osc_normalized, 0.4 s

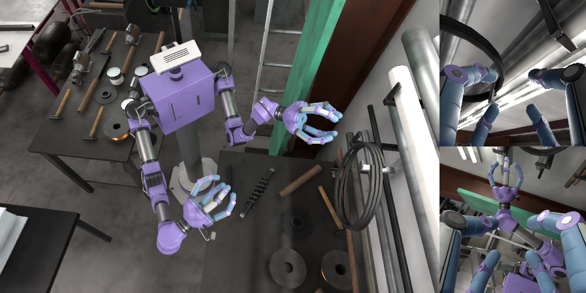R 673 -145 1464, -15 97 19, -50 9 -86, 69, tips 0 -44 178, 45 0 179, 0 45 179, -44 0 179. L 742 275 1615, 87 40 28, -46 87 18, 75, tips 0 47 179, 47 0 179, 0 -47 179, -47 0 179. Camera 975 -352 2390, -43 27 -86, 55 84 -1

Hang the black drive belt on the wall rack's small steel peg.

done
